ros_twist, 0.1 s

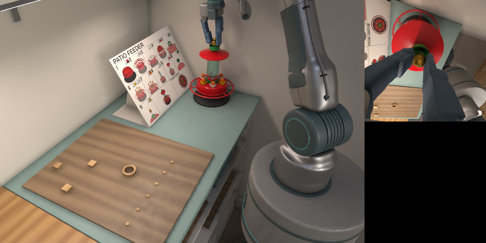R 466 -370 269, -11 0 -99, -99 0 11, 22. Base. Camera 64 645 694, 39 -69 -61, -88 -48 -1

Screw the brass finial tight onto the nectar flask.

twist: {linear: {x: 0.012, y: 0.025, z: 0.000}, angular: {x: -0.01, y: -0.02, z: -2.09}}
gripper: {position: 0.013}
cmd_vel: {linear: {x: 0.000, y: 0.000}, angular: {z: 0.00}}
